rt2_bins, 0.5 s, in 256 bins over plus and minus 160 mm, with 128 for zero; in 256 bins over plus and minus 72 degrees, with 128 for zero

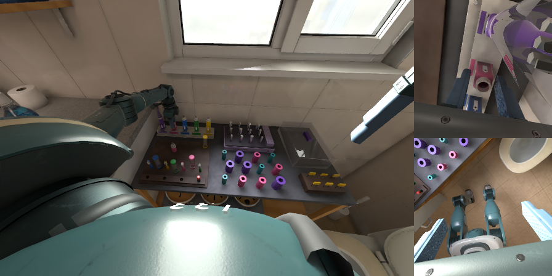R 328 -129 467, 0 0 -100, 0 -100 0, 110. L 523 544 62, 0 1 -100, 88 47 1, 36. Base. Head 32 47. Camera 97 42 604, 58 36 -73, 53 -85 0

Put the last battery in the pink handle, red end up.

0 128 128 128 128 128 128 0 96 77 164 127 128 114 170 128 128 128 128 128
